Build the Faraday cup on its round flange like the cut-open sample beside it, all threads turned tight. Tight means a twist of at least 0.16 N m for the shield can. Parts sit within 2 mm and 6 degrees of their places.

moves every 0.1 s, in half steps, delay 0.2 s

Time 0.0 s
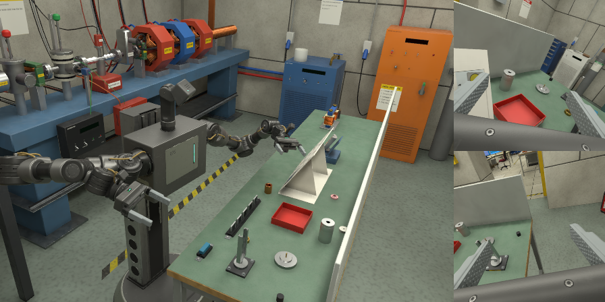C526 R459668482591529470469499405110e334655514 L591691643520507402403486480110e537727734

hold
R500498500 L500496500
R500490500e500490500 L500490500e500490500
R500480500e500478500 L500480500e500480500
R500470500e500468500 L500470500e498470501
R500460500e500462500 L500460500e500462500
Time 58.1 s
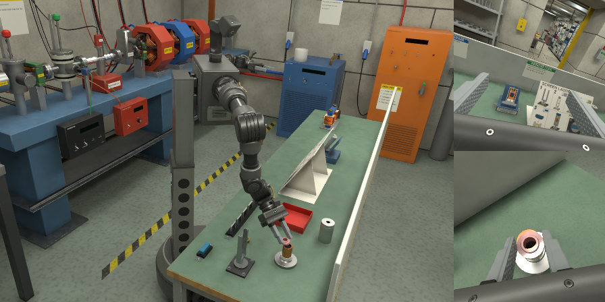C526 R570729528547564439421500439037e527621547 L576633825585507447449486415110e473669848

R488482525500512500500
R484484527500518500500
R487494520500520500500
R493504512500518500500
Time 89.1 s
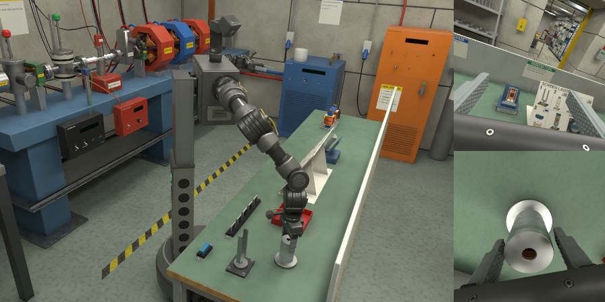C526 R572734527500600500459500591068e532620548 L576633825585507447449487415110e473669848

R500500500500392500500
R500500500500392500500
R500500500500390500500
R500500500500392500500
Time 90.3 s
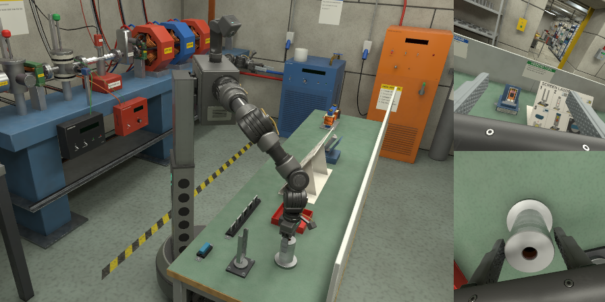C526 R571734527501600500468500405068e532619548 L576633825585507447449486415110e473669848

R500500500500392500500
R500500500500390500500
R500500500500390500500
R500500500500390500500
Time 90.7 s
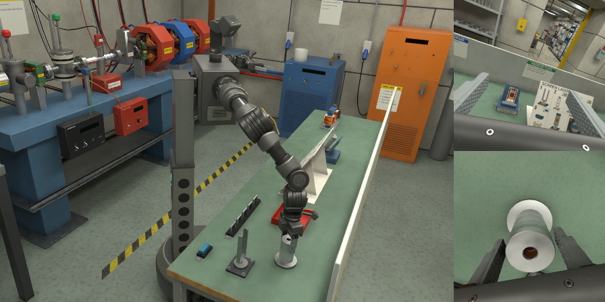C526 R571734527500600500545499411068e533619548 L576633825585507447449486415110e473669848

R500500500500400500500
R500500500500436500500
R500500500500476500500
hold
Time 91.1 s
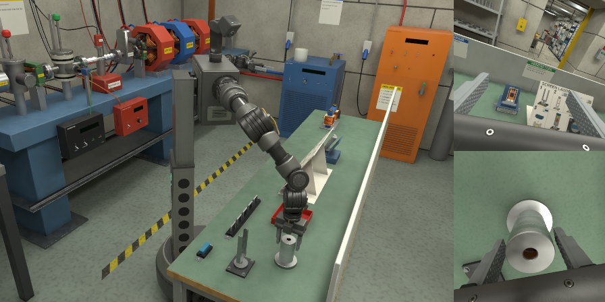C526 R571734527501600500594499465068e533618548 L576633825585507447449486415110e473669848

R500500500500500500478
hold
hold
hold
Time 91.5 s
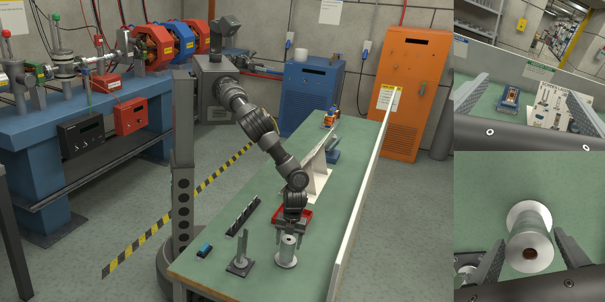C526 R572734527501600500595499470066e533618548 L576633825585507447449486415110e473669848

hold
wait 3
R500500500500524500500
R500502500500564500500
R500504500500592500500
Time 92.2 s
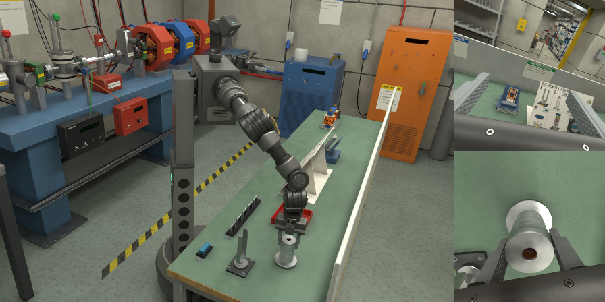C526 R572734527501600500595499468055e533618548 L576633825585507447449486415110e473669848

R498506501500600500500
R498506501500602500500
R498506501500604500500
R498506501502604499500
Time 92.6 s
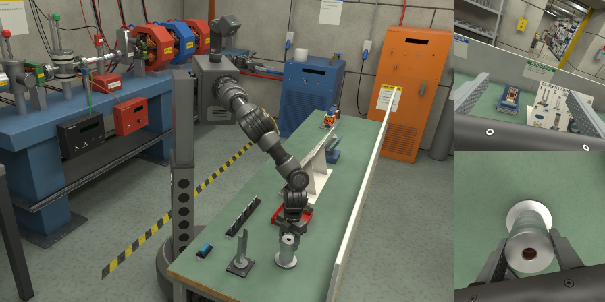C526 R572734527501600499555499417055e533619548 L576633825585507447449486415110e473669848

R498508501502604499500
R498506501502602499500
R499506503502604499500
R499506503502604499500
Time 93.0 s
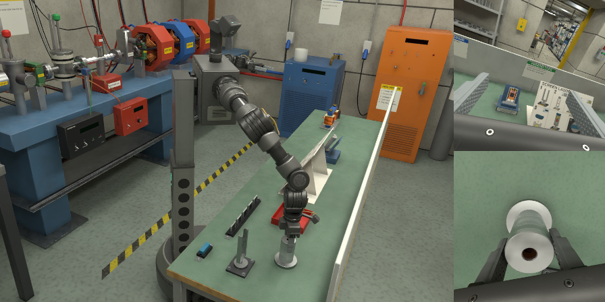C526 R572734527500600499474499404055e533619548 L576633825585507447449486415110e473669848

R499508503502602499500
R499508503502602499500
R499506503501602497500
R499506503501604497500
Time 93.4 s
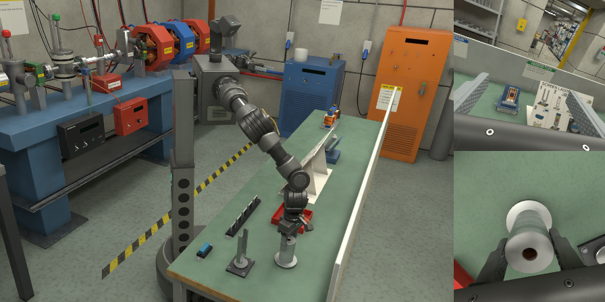C526 R571734527500600499415499448055e533620548 L576633825585507447449486415110e473669848

R499508503501604497500
R499508503501604497500
R499508503501604497500
R501506502501604497500
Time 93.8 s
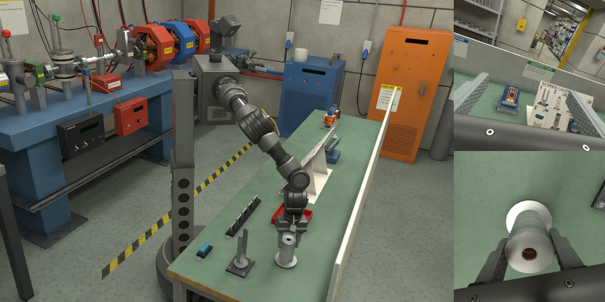C526 R571734527500600500402500521055e533620548 L576633825585507447449486415110e473669848

R501508502499604498500
R501508502499604498500
R501508502499604498500
R501508502499604498500
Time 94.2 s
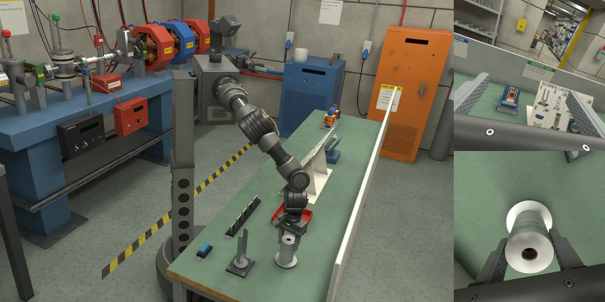C526 R571734527500600500436500577055e533620548 L576633825585507447448486415110e473669848

R501508502499604498500
R501508502499604498500
R501508502499602498500
R501508502499602498500
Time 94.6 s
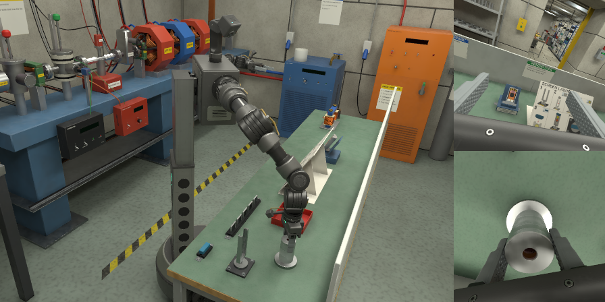C526 R571734527500600500517500599055e533620548 L576633825585507447448486415110e473669848

R501506502500602500500
R500508500500604500500
R500508500500594500500
R500508500500558500500
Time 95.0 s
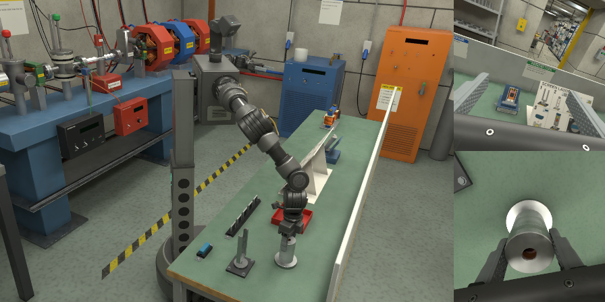C526 R571734527500600500574500568055e532620548 L576633825585507447449486415110e473669848

hold
hold
R502502499500500500513
R500500500
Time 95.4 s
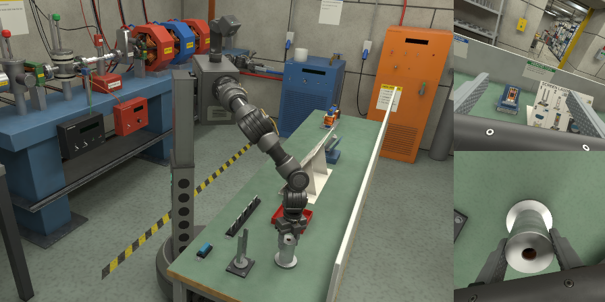C526 R571734527500600500593500538055e532620548 L576633825585507447449486415110e473669848

R500498500500492500500
R500498500500456500500
R501498502500416500500
R501498502500396500500
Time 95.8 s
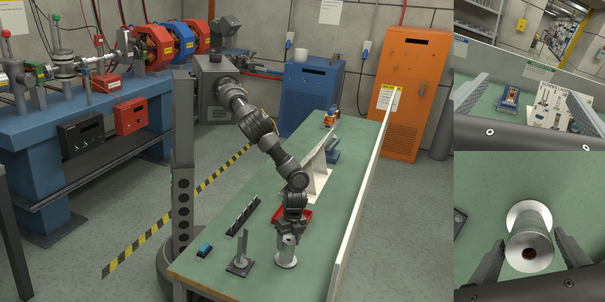C526 R571734527500600500583500556068e532619548 L576633825585507447449487415110e473669848

R500500500500394500500
R499500498500394500500
R500500500498394501500
R500500500498394501500
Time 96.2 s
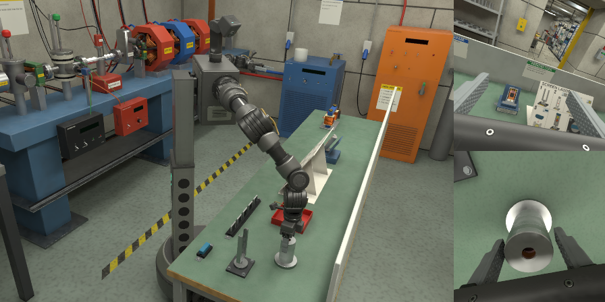C526 R572734527500600500529500596068e532619548 L576633825585507447449487415110e473669848

R500500500500394500500
R500500500500392500500
R500500500500394500500
R500500500500394500500
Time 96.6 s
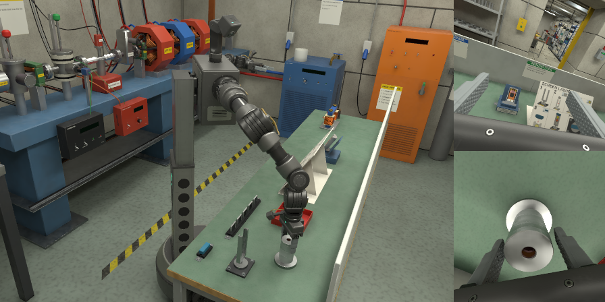C526 R571734527500600500445500583068e533619548 L576633825585507447449486415110e473669848

R500500500500394500500
R500500500500394500500
R500500500500394500500
R500500500500394500500
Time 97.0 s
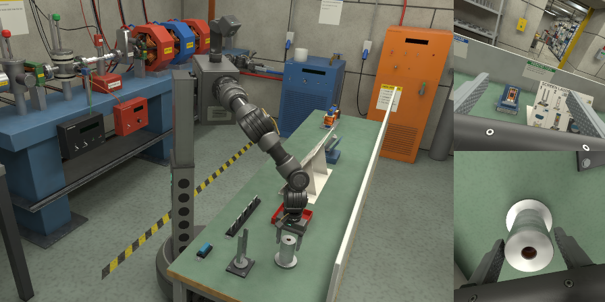C526 R571734527500600500405500530068e533619548 L576633825585507447449486415110e473669848

R500500500500394500500
R500500500499394498500
R500500500499394498500
R500498500498394501500
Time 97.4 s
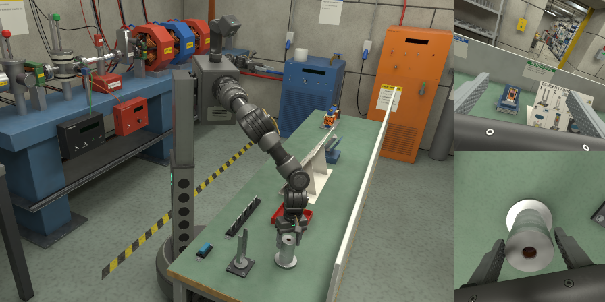C526 R571734527500600500411500455068e533618548 L576633825585507447449486415110e473669848

R500498500498394501500
R498500501500394500500
R500500500500394500500
R500500500500394500500
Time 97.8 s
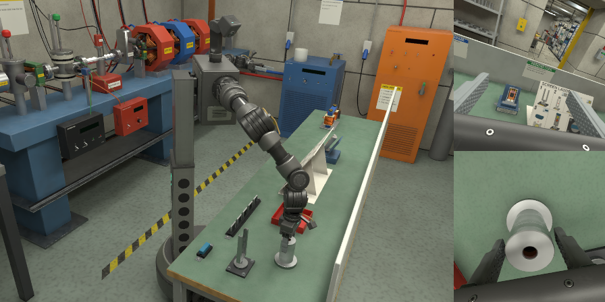C526 R571734527500600500469500405068e534618548 L576633825585507447449486415110e473669848

R500500500500394500500
R500500500500394500500
R500500500500400500500
R500500500500436500500
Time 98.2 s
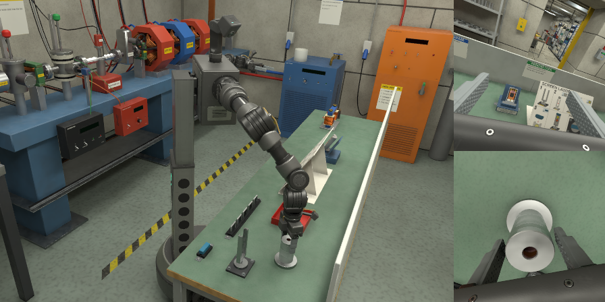C526 R571734527500600500544500410068e534618548 L576633825585507447449487415110e473669848

hold
hold
R500500500500500500478
hold
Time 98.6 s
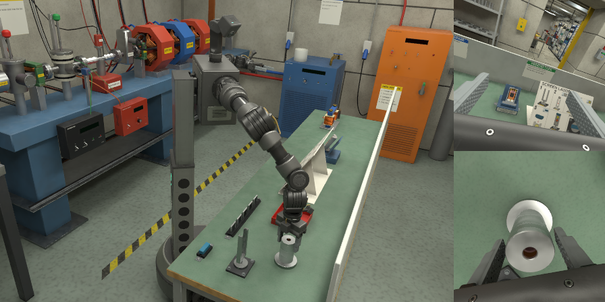C526 R571734527500600500568500426068e534617548 L576633825585507447449486415110e473669848

hold
hold
hold
hold
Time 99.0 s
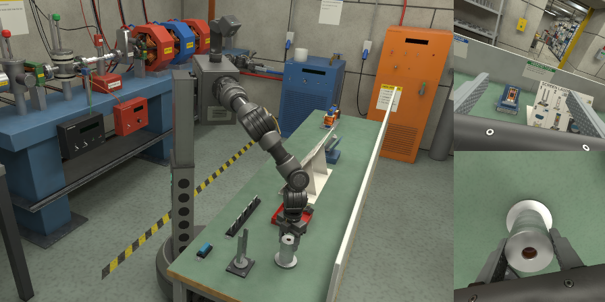C526 R571734527500600500568500427055e534617548 L576633825585507447449487415110e473669848

R500502500500522500500
R500508500500562500500
R498510501500590500500
R498512501500600500500
R498514501500600500500
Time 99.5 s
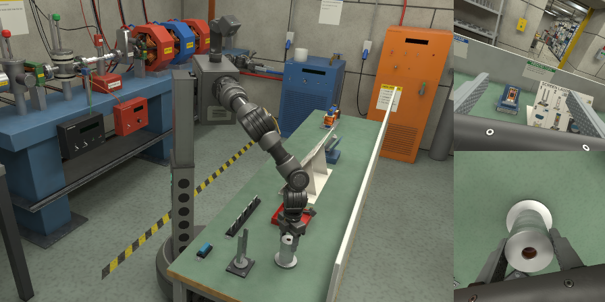C526 R571734527500600500528500404055e534618548 L576633825585507447449486415110e473669848

R498514501500602500500
R498516501500602500500
R498516501502602499500
R499516503502600499500
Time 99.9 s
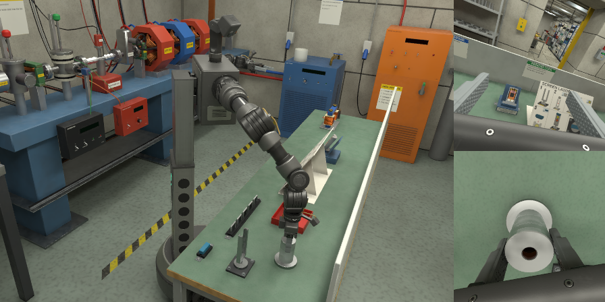C526 R571734527500600500464500407055e534619548 L576633825585507447449486415110e473669848

R499516503500602500500
R499518503502602499500
R499518503502602499500
R499518503502602499500
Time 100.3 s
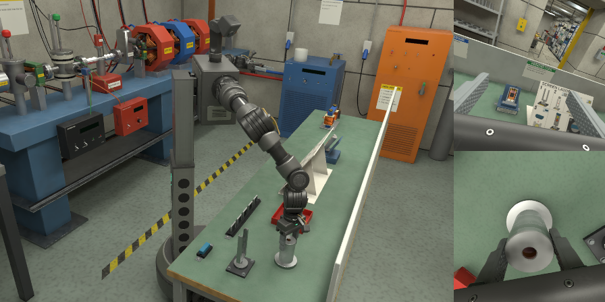C526 R571734527500600499407500463055e534619548 L576633825585507447448486415110e473669848

R499518503502602499500
R499518503502602499500
R499518503502600499500
R501518502502600499500
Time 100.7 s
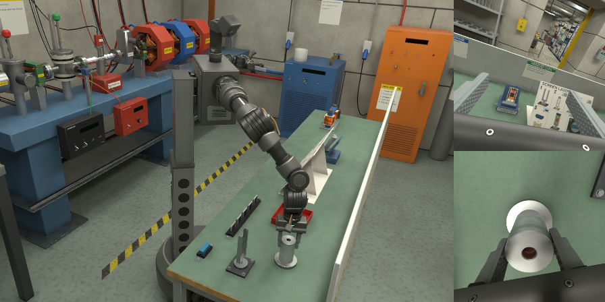C526 R571734527500600499407500536055e534619548 L576633825585507447449486415110e473669848

R501518502502602499500
R501518502501602497500
R501518502501586497500
R501518502501564497500
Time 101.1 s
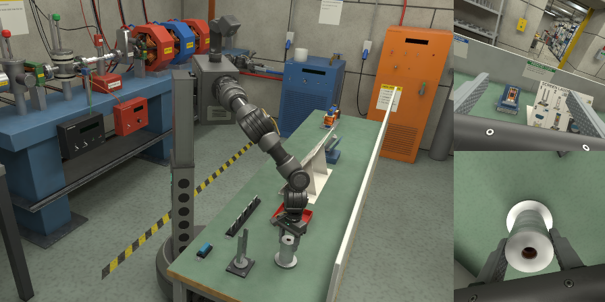C526 R571734527500600499447500585055e534620548 L576633825585507447448486415110e473669848

R501518502502548499500
R501518502502544499500
R501518502500544500500
R501518502500544500500
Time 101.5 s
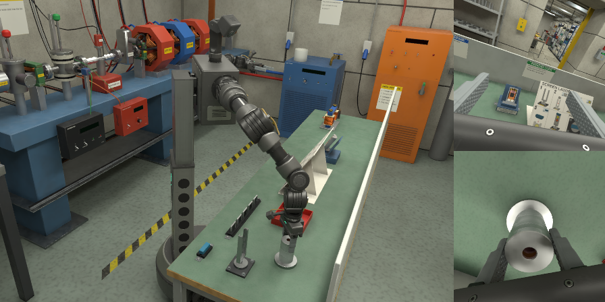C526 R571734527500600500484500599055e533620548 L576633825585507447448486415110e473669848

R501518502500544500500
R501518502500544500500
R500518500500534500500
R500518500
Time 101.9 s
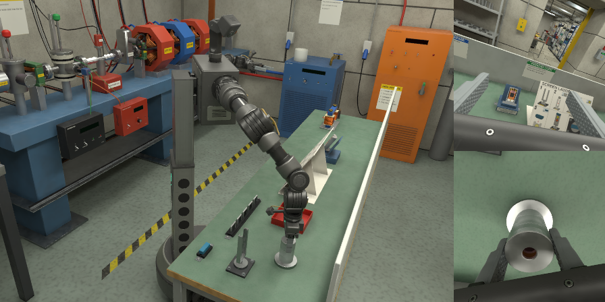C526 R571734527500600500514500599056e533620548 L576633825585507447448486415110e473669848

hold
R500518500500504500500
hold
R502504496500500500529
R502502499
R500500500500504500500
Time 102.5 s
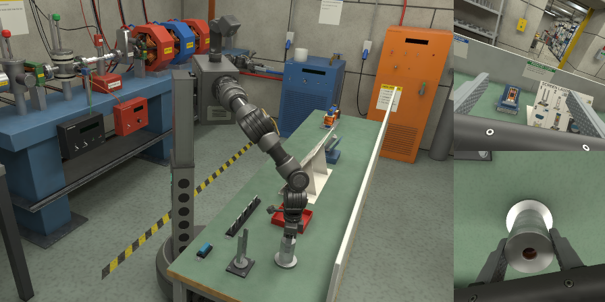C526 R571735527500600500520500598055e533620548 L576633825585507447449486415110e473669848

R499488503
R499468503
R501446502
R500430500
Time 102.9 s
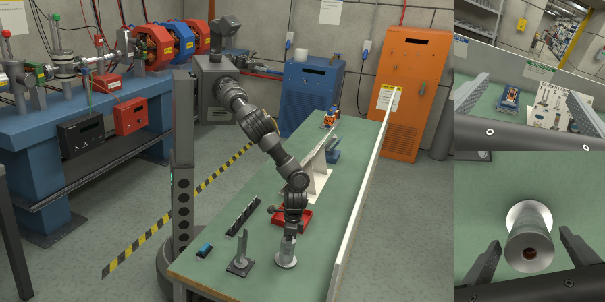C526 R571732527500600500522500598084e533617548 L576632824585507447449487415110e473669848

R500420500
R499418498
R500426500
R498440501
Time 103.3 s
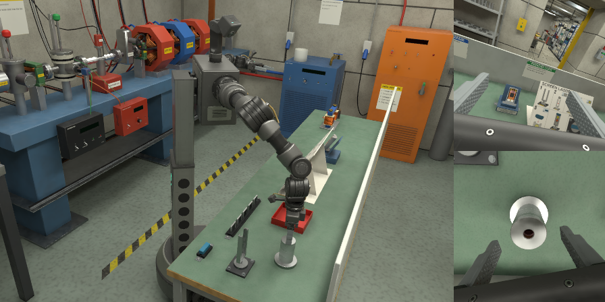C526 R572718527500600500522500598084e530603549 L576632825585507447449487415110e473669848

R500454500
R500468500
R500484500
R500496500
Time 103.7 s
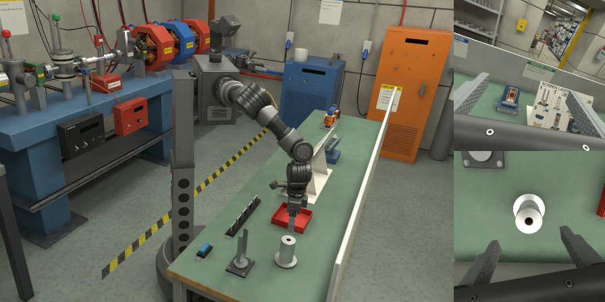C526 R571705527500600500522500598084e528596550 L576633825585507447449486415110e473669848

hold
R500500500
hold
hold
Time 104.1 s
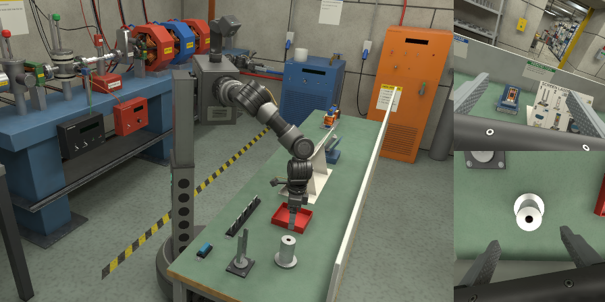C526 R571705527500600500522500598084e528595550 L576633825585507447449486415110e473669848

hold
hold
hold
hold
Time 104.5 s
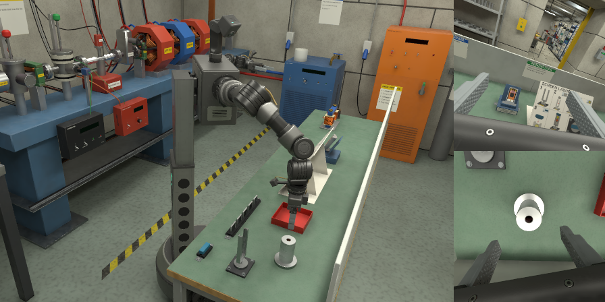C526 R571705527500600500522500598084e528595550 L576633825585507447449486415110e473669848

hold
hold
hold
hold
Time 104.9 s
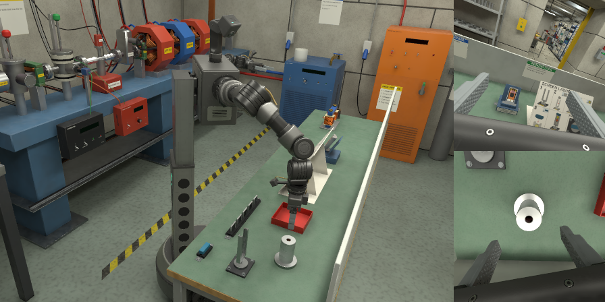C526 R571705527500600500522500598084e528595550 L576633825585507447449486415110e473669848

done
